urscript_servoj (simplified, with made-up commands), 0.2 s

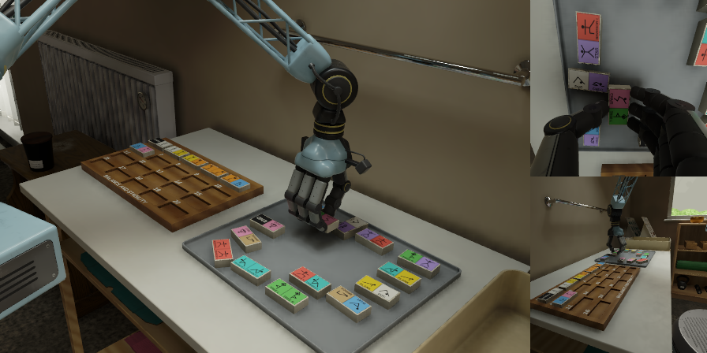R joints -13 59 -45 96 52 51 141, 725 -207 816, -3 1 -100, -96 27 3, 31, tips 0 -27 175, 30 27 178, 0 27 177, -30 27 178. Torso joints 504. Camera -145 -607 1365, 76 47 -44, 53 -85 1
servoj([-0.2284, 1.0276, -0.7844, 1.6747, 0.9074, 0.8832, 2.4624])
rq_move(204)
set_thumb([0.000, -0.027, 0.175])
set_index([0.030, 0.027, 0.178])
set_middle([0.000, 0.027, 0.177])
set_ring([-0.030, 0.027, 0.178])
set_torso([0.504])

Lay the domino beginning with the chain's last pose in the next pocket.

servoj([-0.2629, 1.0002, -0.7869, 1.6785, 0.8691, 0.9000, 2.3802])
rq_move(229)
set_thumb([0.000, -0.011, 0.169])
set_index([0.030, 0.016, 0.175])
set_middle([0.000, 0.017, 0.175])
set_ring([-0.030, 0.017, 0.175])
